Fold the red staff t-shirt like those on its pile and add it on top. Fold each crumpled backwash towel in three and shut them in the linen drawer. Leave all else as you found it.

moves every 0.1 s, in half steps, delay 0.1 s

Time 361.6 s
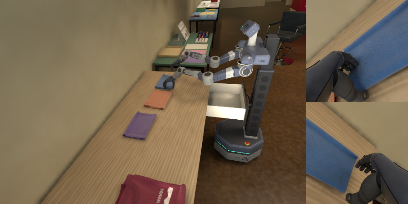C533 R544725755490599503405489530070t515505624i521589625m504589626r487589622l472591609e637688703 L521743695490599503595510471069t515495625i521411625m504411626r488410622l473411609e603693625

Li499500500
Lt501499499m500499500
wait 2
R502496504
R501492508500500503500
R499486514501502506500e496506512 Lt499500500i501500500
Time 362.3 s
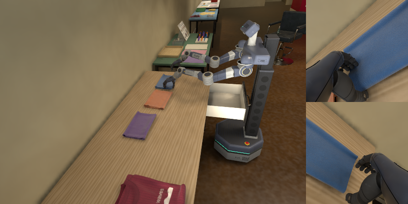C533 R544725755490599503405490530070t515505624i521589625m504589626r487589622l472591609e637688703 L521743695490599503595511471068t516495624i520411625m504411625r488410622l473410609e603693625

R497480520498502509500e496514519
R495476526497502510500e494512525 L503504500500500497500t499501501
R495470531499502512500e494512528
R495464534500502513500e495514531
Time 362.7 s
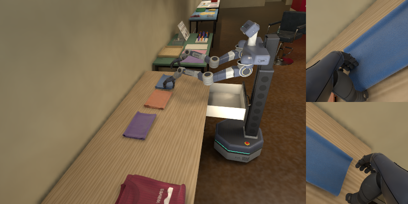C533 R543721759484599503406484531070t515505624i521589625m504589626r487589622l472591609e636690706 L521743695490599503595510471069t515495624i521411625m504411625r488410622l473410609e603693625

R495458534499502514500e495516534
R495454534498500516500e497520538
R496450532498498519500e497522540
R497446530500496520500e499524544
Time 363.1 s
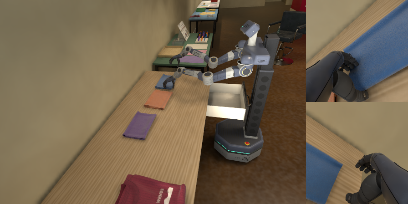C533 R541712767474597502409475532070t515505624i521589625m504589626r487589622l472591609e635694712 L521743695490599503595510471069t515495625i521411625m504411625r488410622l473410609e603693625

R497444525500494520500e501524548
R497444518502490521500e502524551 Lt500501499
R497442510502488521500e503522552
R498442499503486520500e507524555 Lm501499500
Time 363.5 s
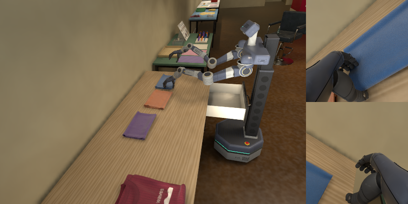C533 R539699772460592502412461527070t515505624i521589625m504589626r487589622l472591609e636699722 L521743695490599503595510471069t515495625i521411625m504411625r488410622l473410609e603693625

R496442485502484517500e508520556
R497446470502482514500e509514552
R495450459503482512500e509508549 Lt500499500
R493456452503484510500e508504546
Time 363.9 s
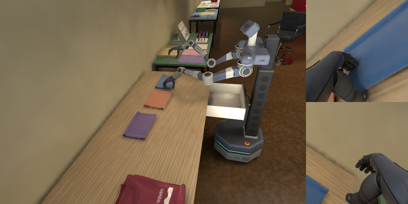C533 R538687769449586499415449516070t515505624i521589625m504589626r487589622l472591609e637703733 L521743695490599503595510471070t515496624i521411625m504411625r488410622l473410609e603693625

R492462447502486504500e508496546
R493470442502490501500e505490541
R491480441501492498500e506486539 Lm500499501
R493492442501494496500e506484539
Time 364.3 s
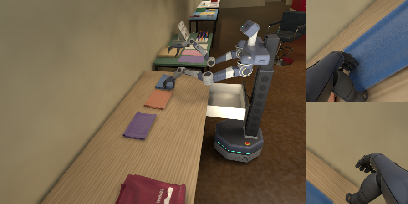C533 R536678757446584495416446506070t515505624i521589625m504589626r487589622l472591609e639703743 L521743695490599503595510471069t515495624i521411625m504411625r488410622l473410609e603693625

R495504449500496493500e506482539 Li499500500
R496516455500496490500e507482535
R497526460501498488500e506480532 Lm500499500
R499536467500500487500e507478535
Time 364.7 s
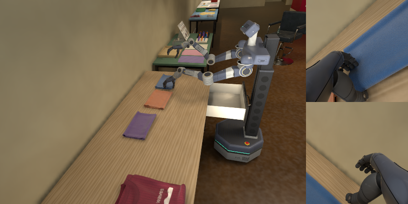C533 R534679746451587494413451503070t515505624i521589625m504589626r487589622l472591609e640700751 L521743695490599503595510471069t515495624i521411625m504411625r488410622l473410609e603693625

R502546477499502484500e511480536 Lm500499500
R504552485501506486500e509480532
R505558494502506484500e509478529 Li501500500
R509562502500508483500e510480527
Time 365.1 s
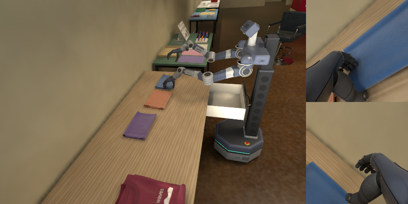C533 R535689740460592496408460505070t515505624i521589625m504589626r487589622l472591609e642695759 L521743695490599503595510471069t515495624i520411625m504411625r488410622l473410609e603693625

R511560508499510484500e509482524
R512560514499510484500e509482522
R513560522499512484500e507480520
R515556524501512486500e507482518
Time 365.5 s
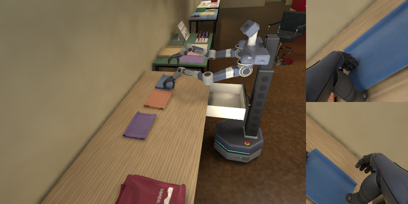C533 R537703742472596499405472511070t515505624i521589625m504589626r487589622l472591609e645691765 L521743695490599503595510471069t515495624i521411625m504411625r488410622l473410609e603693625

R515552526501512486500e505482514
R517548528501512488500e505484514
R516542529500512490500e504488511
R515536524500510490500e504494505 Li500499500
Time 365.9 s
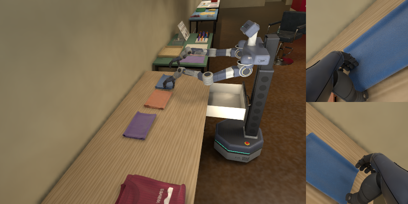C533 R540716748482598501404482520070t515505624i521589625m504589626r487589622l472591609e647688769 L521743695490599503595510471069t515495624i521411625m504411625r488410622l473410609e603693625

R515532524502510491500e504492505 Lm500500501
R513526520502508494500e504494505
R509518514501506496500e499492502
R507512510e499494502
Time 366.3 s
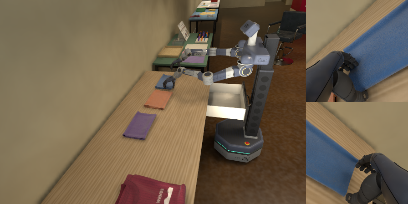C533 R543723753488599503405488528070t515505624i521589625m504589626r487589622l472591609e648686771 L521743695490599503595510471069t515495624i521411625m504411625r488410622l473410609e603693625

R505506506501502498500
hold
R501500498
hold
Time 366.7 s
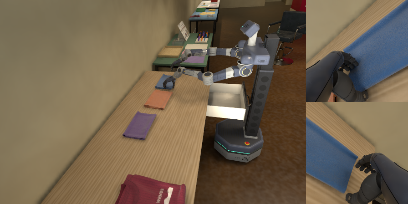C533 R544725755490599503405489529070t515505624i521589625m504589626r487589622l472591609e649685772 L521743695490599503595510471069t515495624i521411625m504411626r488410622l473410609e603693625

hold
R497520498
R492542497
R490552497499500502500 Li501500500
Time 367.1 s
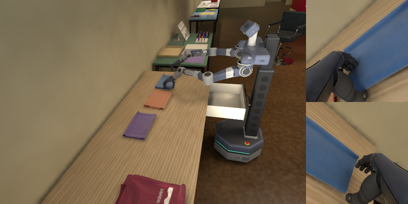C533 R543728754490599503405489529070t515505624i521589625m504589626r487589622l472591609e648686772 L521743695490599503595510471069t515495624i521411625m504411626r488410622l473410609e603693625

R491548498
R494538498500500500500 Lm500500499
R494526501
R496522502500500497500
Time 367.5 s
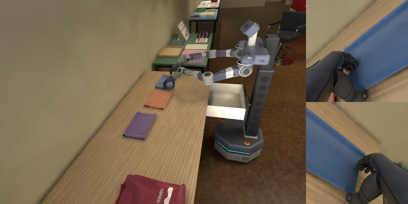C533 R541738754490599503405489529070t515505624i521589625m504589626r487589622l472591609e648691769 L521743695490599503595510471069t515495624i521411625m504411625r488410622l473410609e603693625

R494518501
R497516500 L504504498m500500501
R503514500 Lt500500501
R503512500 Li499500500m500501501
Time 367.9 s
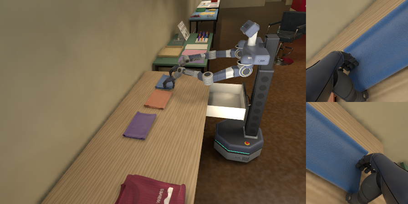C533 R540742755491600503405491529070t515505624i521589625m504589626r487589622l472591609e646693767 L521743695490599503595510471069t515495624i521411625m504411625r488410622l473410609e603693625

R501512498
Rm500499499 Lt500501500
hold
hold
R500504500t500509500i500491500m500492500r500491500l500492501 L500506500t500494500i500509500m500509500r500508500l500507500
